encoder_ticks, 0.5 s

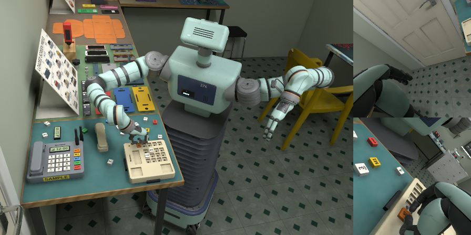R joints 73 55 -49 100 -99 105 78, 452 -123 41, 0 0 -100, -61 79 0, 2, tips 15 27 90, 15 48 92, 6 37 63. L joints 86 130 -44 125 142 -80 40, 378 360 273, 1 0 -100, -98 19 -1, 81, tips 13 10 103, 18 -89 104, 3 -90 105. Torso joints 167. Base. Camera 1299 288 933, -76 -23 -61, -38 92 11
2882,2673,1487,3184,924,3245,2932,2,15,27,90,15,48,92,6,37,63,3031,3532,1547,3474,3666,1135,2507,81,13,10,103,18,-89,104,3,-90,105,167,0,0,2048

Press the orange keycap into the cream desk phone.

2867,2667,1477,3177,916,3230,2923,0,15,35,87,16,40,88,6,37,60,3029,3528,1550,3473,3664,1133,2510,81,13,10,103,18,-89,104,3,-90,105,167,0,0,2048
